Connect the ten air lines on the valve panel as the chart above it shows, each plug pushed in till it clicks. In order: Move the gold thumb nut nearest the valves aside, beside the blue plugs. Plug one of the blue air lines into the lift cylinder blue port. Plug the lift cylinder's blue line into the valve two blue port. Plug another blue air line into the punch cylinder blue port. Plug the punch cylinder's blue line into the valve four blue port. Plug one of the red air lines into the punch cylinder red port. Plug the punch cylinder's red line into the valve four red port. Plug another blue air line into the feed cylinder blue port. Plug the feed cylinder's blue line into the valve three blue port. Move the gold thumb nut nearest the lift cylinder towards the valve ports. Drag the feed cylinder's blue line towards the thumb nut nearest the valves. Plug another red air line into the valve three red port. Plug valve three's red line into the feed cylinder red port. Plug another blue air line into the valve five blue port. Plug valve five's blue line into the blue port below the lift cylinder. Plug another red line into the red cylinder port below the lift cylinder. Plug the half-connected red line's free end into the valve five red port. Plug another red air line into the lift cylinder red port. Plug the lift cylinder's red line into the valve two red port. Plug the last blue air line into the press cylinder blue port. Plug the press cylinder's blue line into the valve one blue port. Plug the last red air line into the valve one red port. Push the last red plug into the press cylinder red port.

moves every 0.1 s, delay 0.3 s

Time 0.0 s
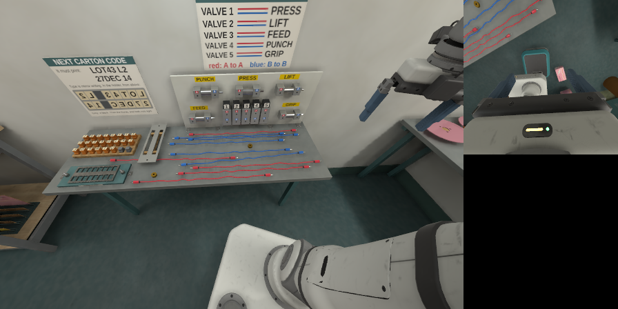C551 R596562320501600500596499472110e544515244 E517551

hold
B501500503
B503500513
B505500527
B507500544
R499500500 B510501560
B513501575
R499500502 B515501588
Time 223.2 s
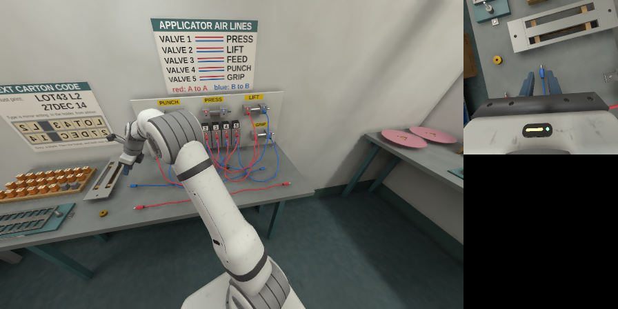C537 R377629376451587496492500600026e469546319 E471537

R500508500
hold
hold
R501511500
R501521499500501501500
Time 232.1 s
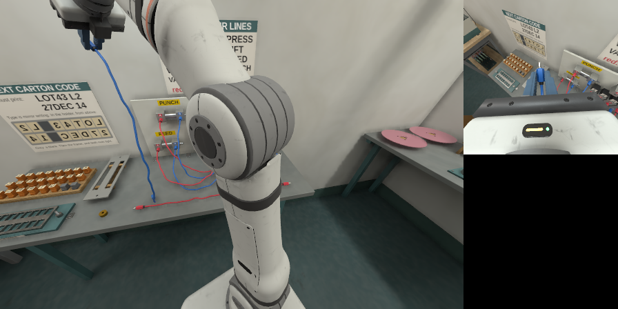C537 R414506372437559550564503577015e504522286 E471537

R548522527495511496500
R547525525495511495500
R546528523495510495500
R546530522495510496500
R545531521495510496500
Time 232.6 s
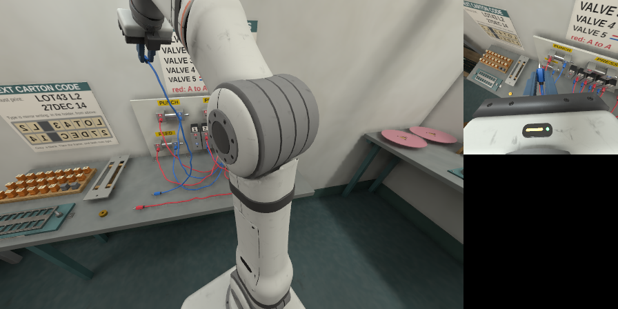C537 R436516386451567556577503564015e508522286 E471537

R544532520495510496500
R543533521494510496500
R543534521494510496500
R541535522495510496500
R539536522495509497500
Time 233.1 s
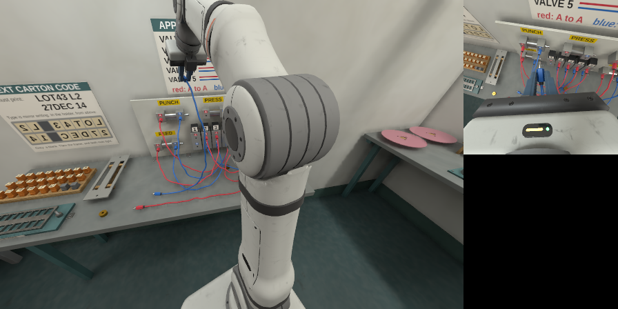C537 R462534399468577556588503547015e512522285 E471537

R538537522495509497500
R535538524496509497500
R530541525496508497500
R525543526496507498500
R518545528497505498500
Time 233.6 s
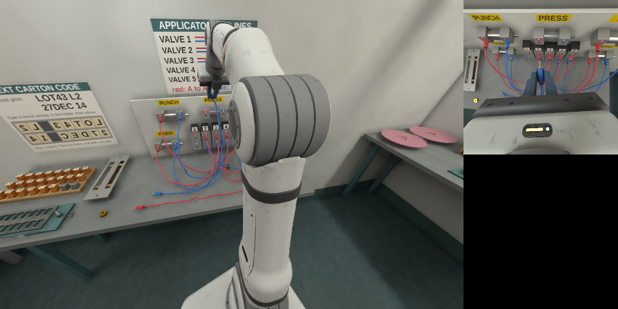C537 R483553411482583553595501531015e513523291 E471537

R512544529498504499500
R507540529498504499500
R504533529498503499500
R499524532499502500500
R496516531499501500500
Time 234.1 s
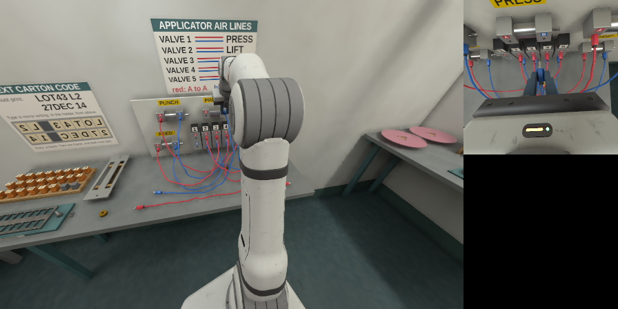C537 R491576426489586549598500522015e512526306 E471537

R496508520
R498502507
hold
hold
hold
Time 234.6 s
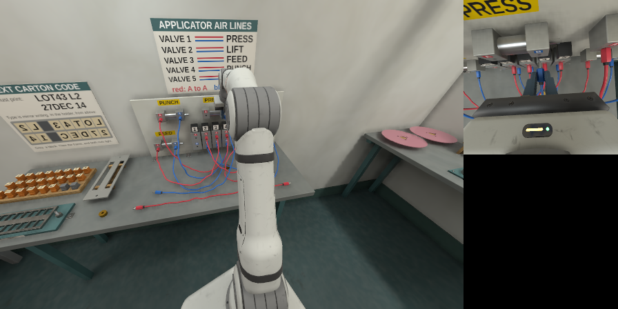C537 R490584438490587548598500520015e510532319 E471537

hold
hold
R500500503500501500500
R500501506
R499501509
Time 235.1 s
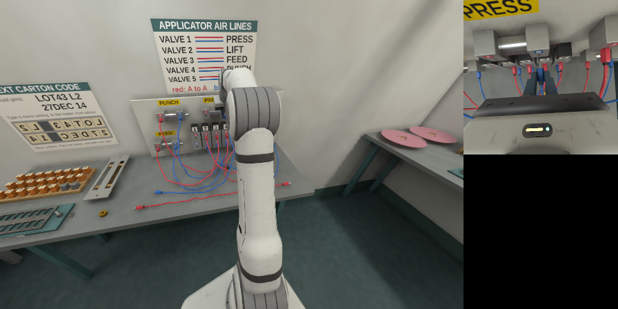C537 R490584438490587548598500520015e510532319 E471537

R498500510
R498499510
R498500510
R498500511
R498500513
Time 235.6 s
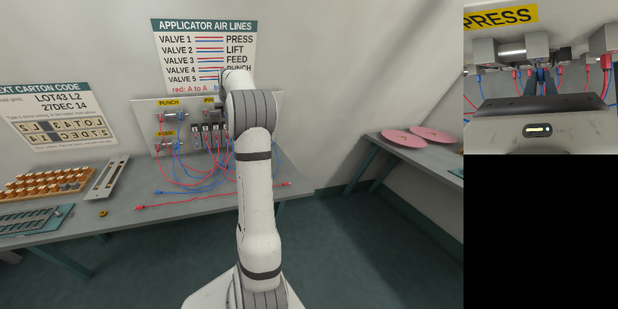C537 R490584443490587548598500520015e510535323 E471537

R498500512
R498500513
R498500512
R499500509
R500500504
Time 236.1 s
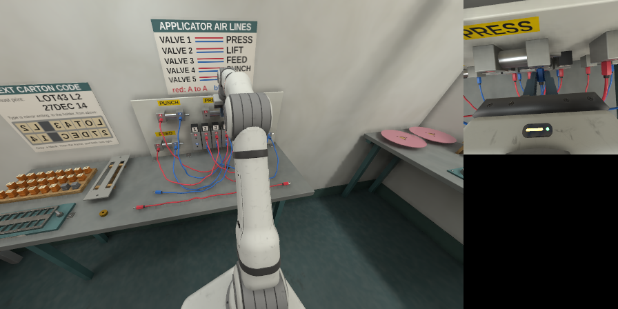C537 R489584446491588546598500520016e509537328 E471537

R501500499
R501500498
hold
hold
R501499498499500500510
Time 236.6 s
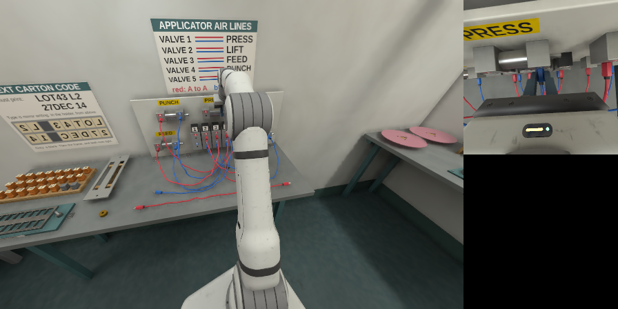C537 R489584445490587548598500520015e509536326 E471537

hold
hold
hold
hold
hold
R500497498
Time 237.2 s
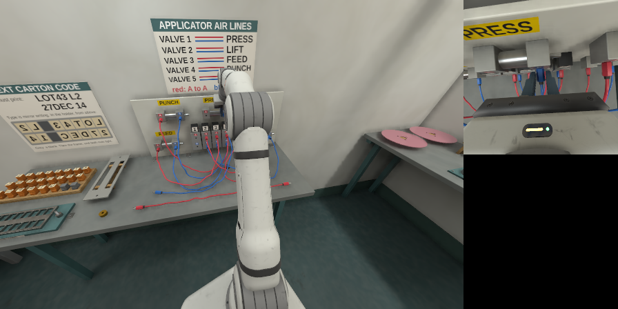C537 R489584445490587548598500520025e509536325 E471537

R502484489
R503470478500498500500
R498469468500495500500
R490480463500492500500
R479496458500488500500
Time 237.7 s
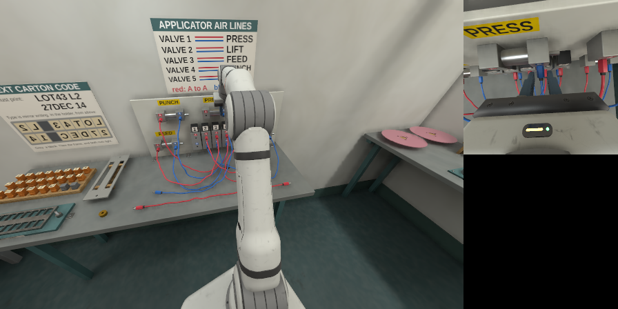C537 R490578440490587548598500521025e510533321 E471537

R471509455500485500500
R466518455500483500500
R465522457500483500500
R465523458500483500500
R465524458499483501500
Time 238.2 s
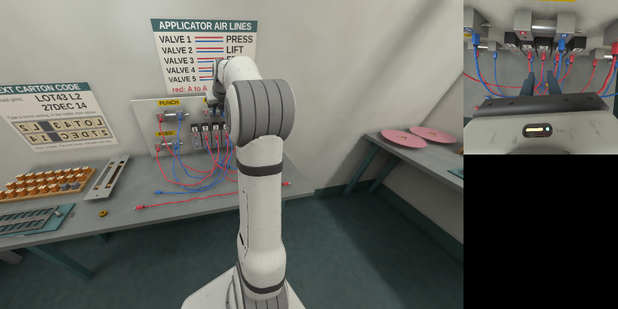C537 R480576421481587546592500539025e511526306 E471537

R465524458499483501500
R465524458500484500500
R465524458500484500500
R465524459499484500500
R463525461499483501500
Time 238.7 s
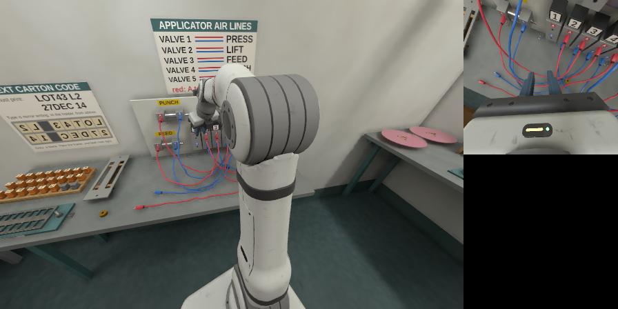C537 R460590396467587537573499568025e511522289 E471537

R461526464500483501500
R458527468500482500500
R456528474500482500500
R453529480499482501500
R452530485499482501500
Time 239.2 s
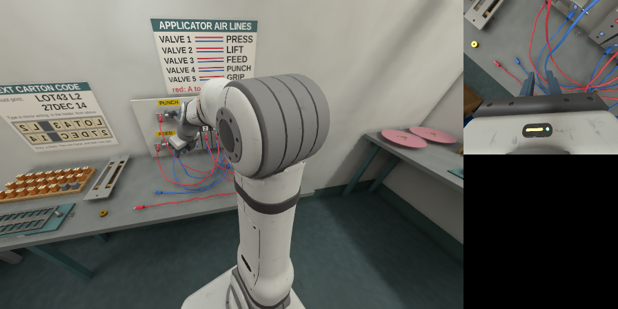C537 R440604376457587525549499587025e509522286 E471537

R454532490500483501500
R459535493500484501500
R471536496500488500500
R482537498500492500500
R492537499500495501500
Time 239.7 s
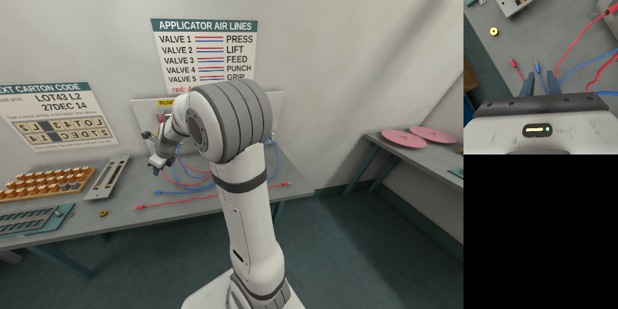C537 R416621367451587510519500598025e496526299 E471537

R498536500500497501500
R500523500
hold
hold
hold
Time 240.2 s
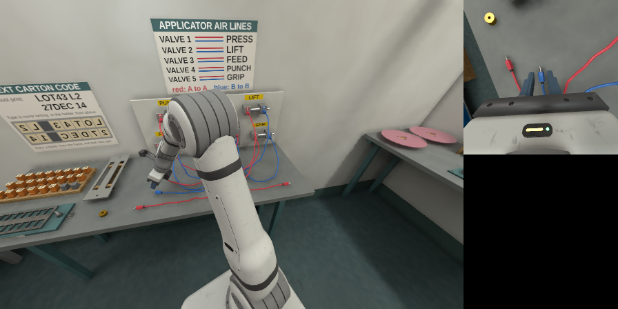C537 R411639367450587505510500599025e488532307 E471537

R501512500500498500500
R502522500500495500500
R502523500
R501515500500498500500
R501511499
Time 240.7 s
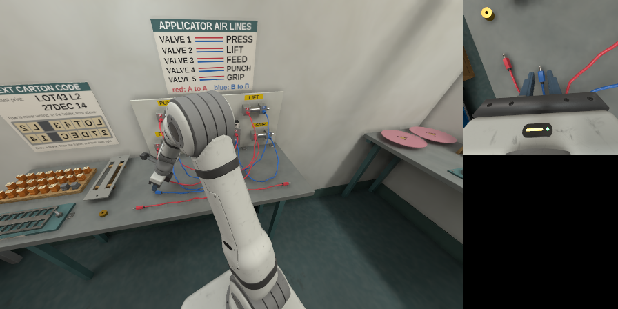C537 R411642367450587504508500600025e487532309 E471537

R500509500
R500505500
hold
hold
R500500500500500500475
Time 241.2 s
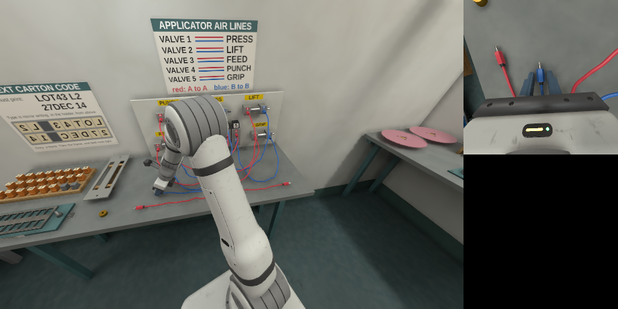C537 R411649367450587503505500600025e484535313 E471537

hold
hold
hold
hold
hold
R500482500500501500500
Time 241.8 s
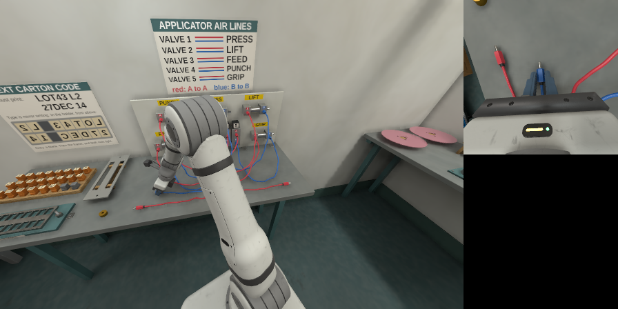C537 R411649367450587503505500600015e484535313 E471537

R501464500500502500500
R505456497500504500500
R510458494499507500500
R518459489499511500500
R526459486500514499500
R532463486500517499500
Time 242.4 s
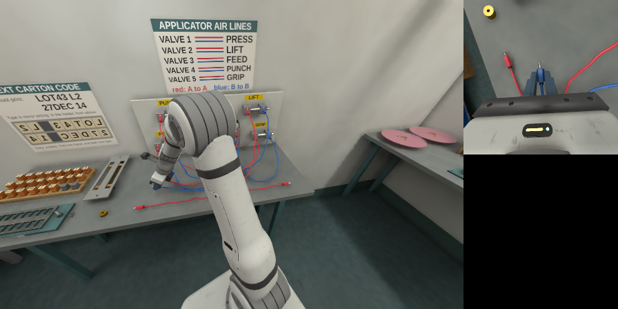C537 R413635366450587505510500600015e491529304 E471537

R534468490500518499500
R535475499500518499500
R535481509500518499500
R534487521500519499500
R535492529500519499500
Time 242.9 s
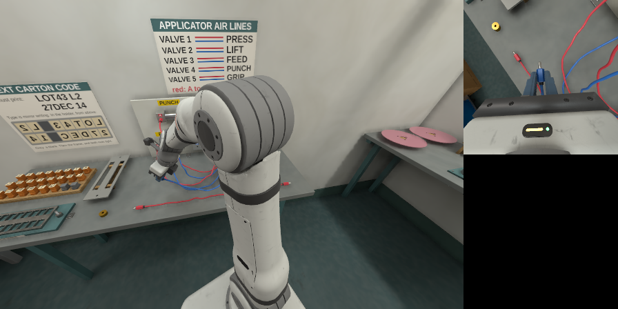C537 R426617360453587517535500594015e505522287 E471537

R534497537500519500500
R533500542500519500500
R529504545500519499500
R524508544500518499500
R517512544500519499500
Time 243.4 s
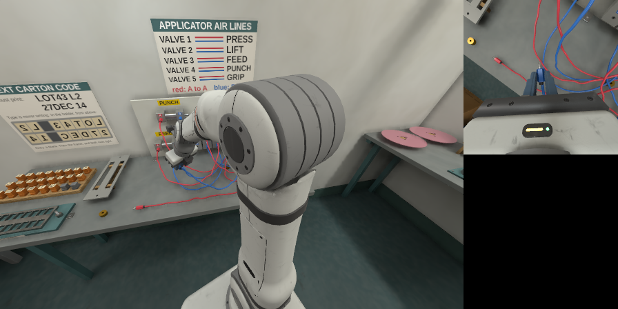C537 R446611374463587533567501574015e511521284 E471537

R510515543500519499500
R502520543500519499500
R496524543501518500500
R492525542501516500500
R491523541500514500500
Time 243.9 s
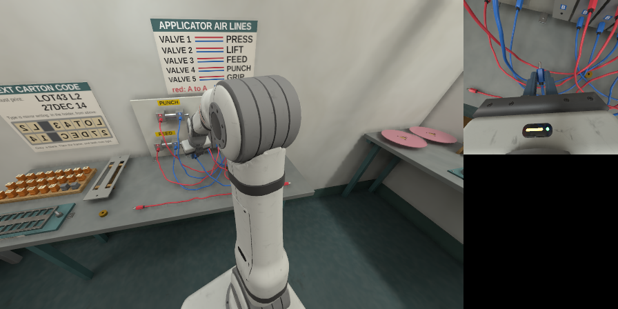C537 R456615395475587542586500551015e506524295 E471537

R491520538500510500500
R492517535500507499500
R493515533501504500500
R493513531501503500500
R496508520
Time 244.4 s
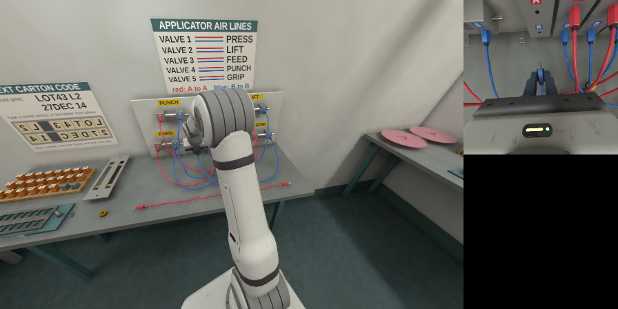C537 R452627417487588547597500525015e496533316 E471537

hold
hold
hold
hold
R500500500
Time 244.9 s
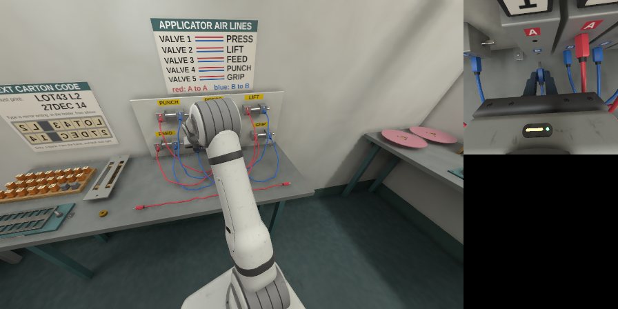C537 R450632429490587548598500520015e492540326 E471537

hold
hold
R499500503
R497500508
R497500511
R498500511
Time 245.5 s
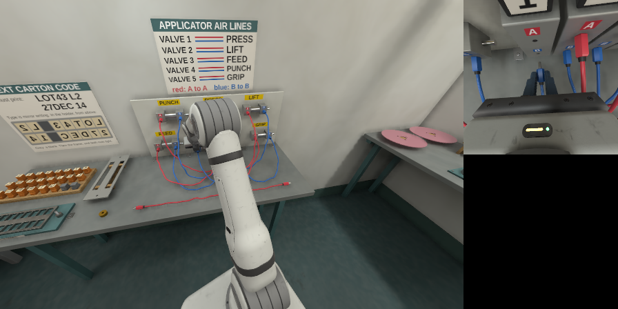C537 R449632430490587548598500520015e492540327 E471537

R498499511
R498500510
R498500511
R497501513
R497501512
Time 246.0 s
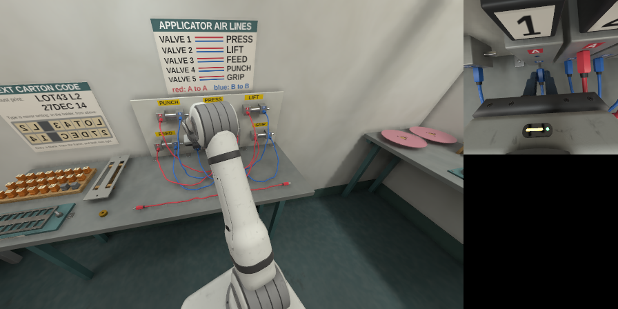C537 R448632435490587547598500520015e490544331 E471537

R497501513
R498500510
hold
R499500506
R500500500
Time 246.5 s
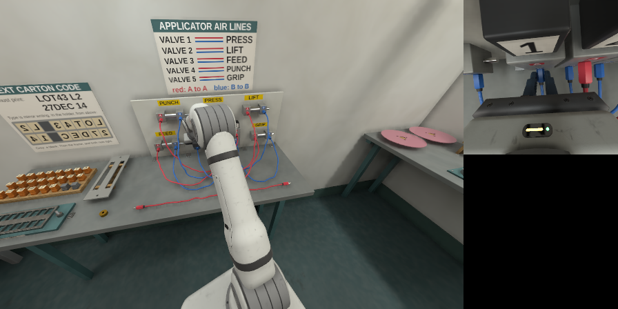C537 R447632438491589546598500520015e489546334 E471537

R500500498
hold
R500499498
hold
R500499498499500500511
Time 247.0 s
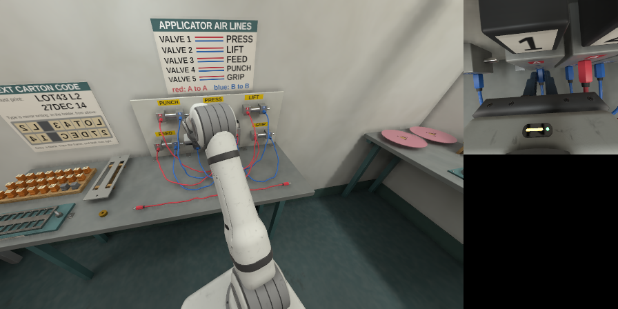C537 R448632437490587548598500520015e490545332 E471537

hold
hold
hold
hold
hold
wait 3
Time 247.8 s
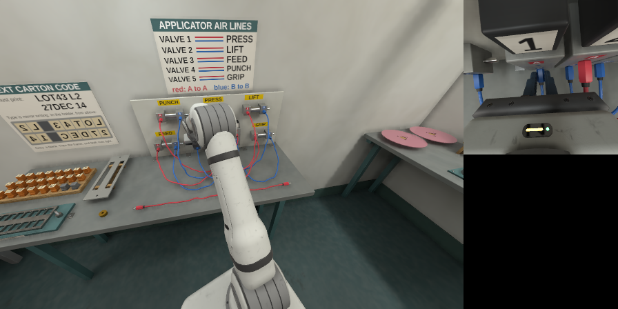C537 R448632437490588547598500520022e490545332 E471537

R503495487
R507488470500499500500
R509481459501497500500
R508479458500496500500
R508478459500493500500
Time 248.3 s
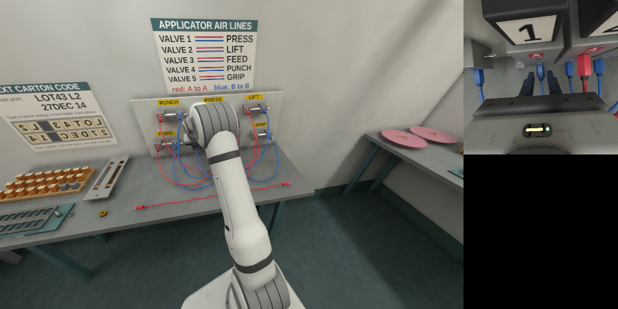C537 R449630431490588547598500521026e492541327 E471537

R508474459500490500500
R508468458499486500500
R508465459499483500500
R505466460499481500500
R500470461500480500500
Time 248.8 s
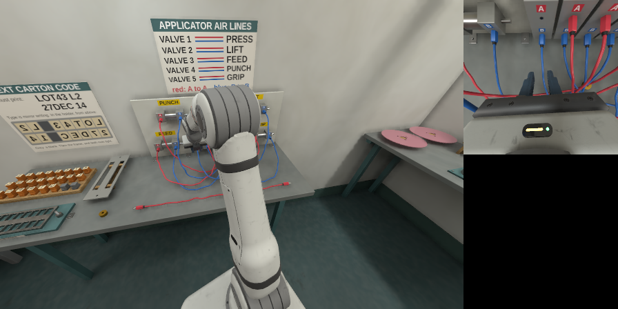C537 R454617409483587546593500536026e501528306 E471537

R492478462500480501500
R485485462499480501500
R478493462499480500500
R472499462500480500500
R468505461500480500500
